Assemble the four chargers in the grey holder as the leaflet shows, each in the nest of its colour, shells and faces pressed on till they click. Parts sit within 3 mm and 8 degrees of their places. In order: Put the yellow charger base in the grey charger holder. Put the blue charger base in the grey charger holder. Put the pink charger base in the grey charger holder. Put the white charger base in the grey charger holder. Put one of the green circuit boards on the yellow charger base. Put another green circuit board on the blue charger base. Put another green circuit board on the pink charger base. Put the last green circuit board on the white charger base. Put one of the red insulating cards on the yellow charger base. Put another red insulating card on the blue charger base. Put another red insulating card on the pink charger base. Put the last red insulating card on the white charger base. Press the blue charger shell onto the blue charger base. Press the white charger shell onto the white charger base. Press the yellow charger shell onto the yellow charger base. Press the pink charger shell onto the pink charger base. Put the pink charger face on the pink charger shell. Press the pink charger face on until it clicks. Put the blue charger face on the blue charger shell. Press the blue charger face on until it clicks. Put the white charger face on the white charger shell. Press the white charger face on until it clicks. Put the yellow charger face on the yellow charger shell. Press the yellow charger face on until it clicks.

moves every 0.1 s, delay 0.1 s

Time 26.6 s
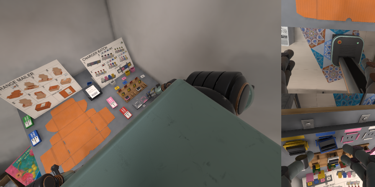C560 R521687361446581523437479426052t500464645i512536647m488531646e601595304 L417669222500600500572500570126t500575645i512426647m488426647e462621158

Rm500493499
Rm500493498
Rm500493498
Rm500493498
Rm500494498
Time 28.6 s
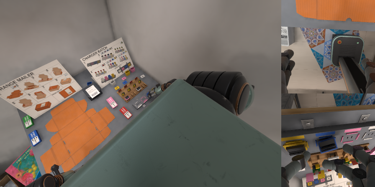C560 R521687361446581523437479426042t500457645i512536647m488496631e601595304 L417669222500600500572500570126t500575645i512426647m488426647e462621158

Rm500495496
Rm500495496
R498504498502501499500m500495496
R496506496503502498500m500495496
R495508498502502498500m500496496
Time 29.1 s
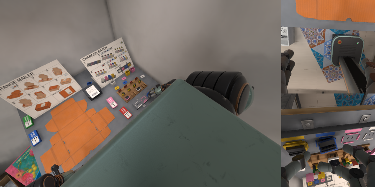C560 R521688361447581525436481426038t500457645i512536647m488488626e600595303 L417669222500600500572500570126t500575645i512426647m488426647e462621158

R495508501m500496496
Rm500496495
Rm500496495
R500501500m500496495
Rm500496495
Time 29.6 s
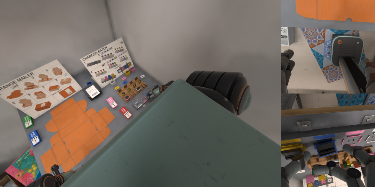C560 R520691361449582526435482426035t500457645i512536647m488482619e598600300 L417669222500600500572500570126t500575645i512426647m488426647e462621158

R499501500t500501500m500496495
R499503501t500502499m500497495
R498505502
R497506502t500502499m500499497
R496506501t500502499m500499497
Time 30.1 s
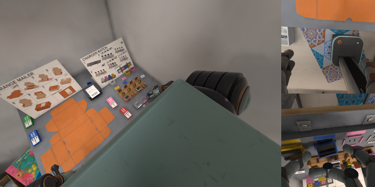C560 R519692362449582526435482426031t500459644i512536647m488478612e597601300 L417669222500600500572500570126t500575645i512426647m488426647e462621158

R497506501
R497506501m500500497
R497505501t500501499
Rt500500499m500500498
R500501499t500498499m500500498
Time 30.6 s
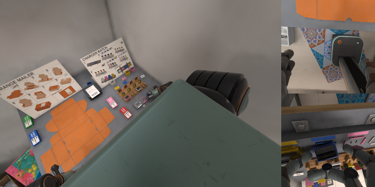C560 R517694362449582526435482426028t500461643i512536647m488477608e594605298 L417669222500600500572500570126t500575645i512426647m488426647e462621158

Rm500500498
R501501500m500500498
Rm500500498
Rm500500498
Rm500500497
Rt500498499
Rm500500497
hold
Rm500500498
Rm500500498
Rt500497499i500495500m500500498
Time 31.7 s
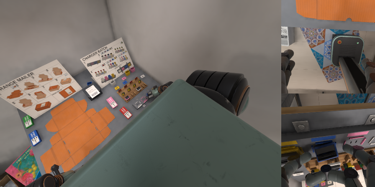C560 R518694362449582526435483426030t500460641i512536647m488478601e594605298 L417669222500600500572500570126t500575645i512426647m488426647e462621158

Rt500508500m500500498
Ri500495500m500500498
Rt500507500i500497500m500500498
Ri500498500
hold
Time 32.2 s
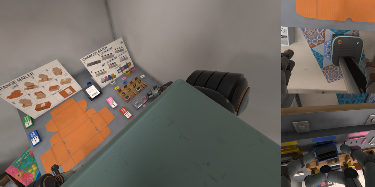C560 R518694362449582526435482427020t500467641i512530647m488478598e594605298 L417669222500600500572500570126t500575645i512426647m488426647e462621158

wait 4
R500501500
R500503501498498501500
R500503503497497502500
R500502503498498502500
R501501499501501499500
hold
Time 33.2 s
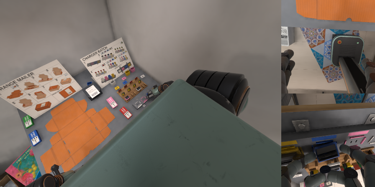C560 R517694363446581523437479425018t500469640i512530647m488478598e594605300 L417669222500600500572500570126t500575645i512426647m488426647e462621158

Rt500500501
Rt500501500
Rt500502500
Rt500503499
Rt500500499i500495500
Rt500505499
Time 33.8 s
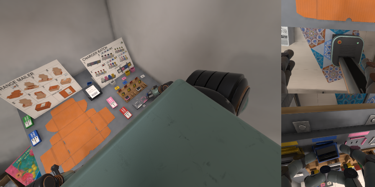C560 R518694362448582524436481426017t500470641i512530647m488478598e594605299 L417669222500600500572500570126t500575645i512426647m488426647e462621158

Rt500508499
Rt500508499i500498500
Rt500508499i500496500
Ri500494499
hold
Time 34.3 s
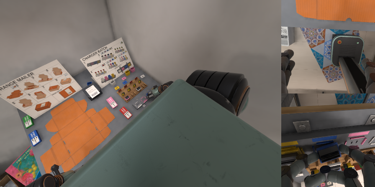C560 R518694362448582524436481426011t500475640i512528647m488478598e594605299 L417669222500600500572500570126t500575645i512426647m488426647e462621158

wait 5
R499502500
hold
hold
R499499500
R499496500
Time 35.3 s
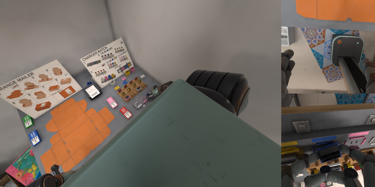C560 R517694362448582524436481426011t500476640i512529647m488478598e594605299 L417669222500600500572500570126t500575645i512426647m488426647e462621158

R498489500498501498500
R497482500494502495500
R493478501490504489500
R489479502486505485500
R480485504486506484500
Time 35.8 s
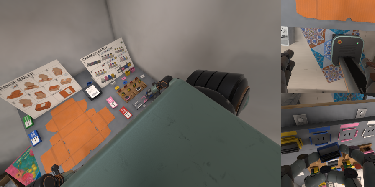C560 R515685363461591516429481432011t500476640i512529647m488478598e593602306 L417669222500600500572500570126t500575645i512426647m488426647e462621158

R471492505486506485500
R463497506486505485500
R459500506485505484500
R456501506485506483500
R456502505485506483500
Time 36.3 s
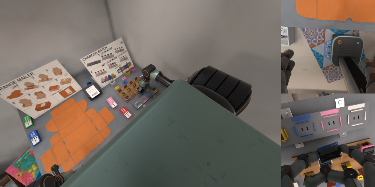C560 R500683365485599496419485443011t500476640i512529647m488478598e568619309 L417669222500600500572500570126t500575645i512426647m488426647e462621158

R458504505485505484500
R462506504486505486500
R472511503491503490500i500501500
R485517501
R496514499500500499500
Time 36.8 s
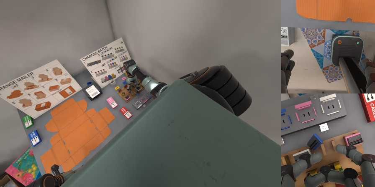C560 R483687366507597475413494452003t500480639i512523646m488478598e528619318 L417669222500600500572500570126t500575645i512426647m488426647e463621158

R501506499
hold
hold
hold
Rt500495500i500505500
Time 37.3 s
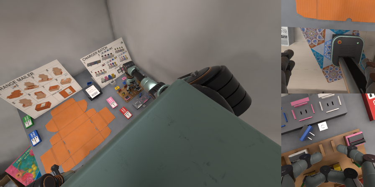C560 R482689367507597476413494452004t500480639i512524646m488478598e525618318 L417669222500600500572500570126t500575645i512426647m488426647e462621158

hold
Rt500495500i500505500
Rt500495500i500505500
Rt500494500i500505500
Rt500494500i500505500
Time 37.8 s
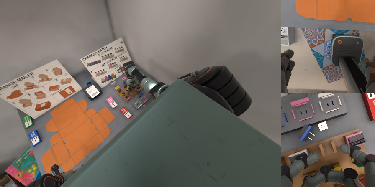C560 R482689367507597476413494452014t500473639i512531646m488478598e525618318 L417669222500600500572500570126t500575645i512426647m488426647e462621158

Rt500495500i500504500
Ri500503500
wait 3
Rt500501499
hold
R501500499
hold
